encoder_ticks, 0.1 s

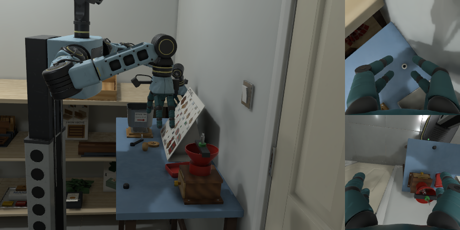R joints 63 80 -42 100 -91 112 90, 418 -445 336, 0 0 -100, -30 95 0, 112, tips 19 -79 123, 19 79 123, -19 79 123, -19 -79 123. L joints 66 78 -82 77 -110 65 -22, 473 600 130, 15 30 -94, 89 -46 -1, 37, tips 19 27 131, 19 -26 131, -19 -27 131, -19 26 131. Torso joints 767. Base. Camera 491 -1544 653, -3 96 -27, 100 5 6
2768,2961,1567,3180,1016,3318,3071,112,19,-79,123,19,79,123,-19,79,123,-19,-79,123,2796,2938,1116,2924,795,2791,1793,37,19,27,131,19,-26,131,-19,-27,131,-19,26,131,767,0,0,2048

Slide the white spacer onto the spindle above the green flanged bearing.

2767,2961,1567,3181,1016,3317,3071,112,19,-80,123,19,80,122,-19,80,123,-19,-80,122,2767,2891,1049,2864,797,2694,1817,37,19,27,131,19,-27,131,-19,-27,131,-19,26,131,767,0,0,2048
